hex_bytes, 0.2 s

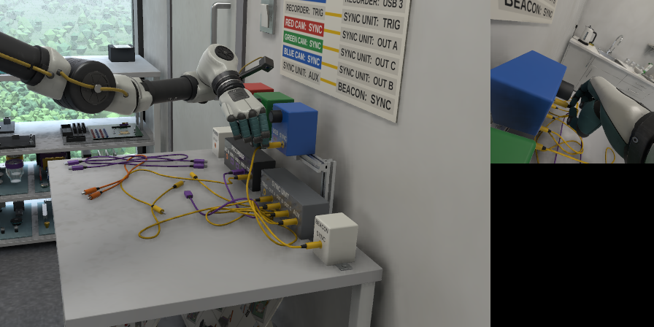R 46 337 1103, 30 93 -20, 25 -28 -93, 0, tips 15 37 106, 19 51 109, 6 44 67, -10 42 60, -21 40 54. Base. Camera 494, 1 31 95, 100 -3 0

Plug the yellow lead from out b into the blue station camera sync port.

800800800800800800FFF800800800800800800800800800800800800800800800800800800
